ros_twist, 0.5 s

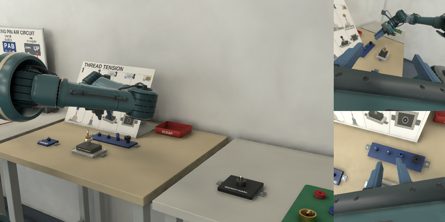R 514 -196 123, 60 17 -78, 28 -96 1, 30. L 456 165 242, -3 -100 -7, -100 2 6, 110. Base. Camera -758 -913 574, 90 33 -29, 34 -94 -1

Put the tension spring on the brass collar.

right_twist: {linear: {x: 0.092, y: -0.038, z: -0.134}, angular: {x: 0.00, y: 0.00, z: 0.00}}
right_gripper: {position: 0.030}
left_twist: {linear: {x: 0.000, y: 0.000, z: 0.000}, angular: {x: 0.00, y: 0.00, z: 0.00}}
left_gripper: {position: 0.110}
cmd_vel: {linear: {x: 0.000, y: 0.000}, angular: {z: 0.000}}
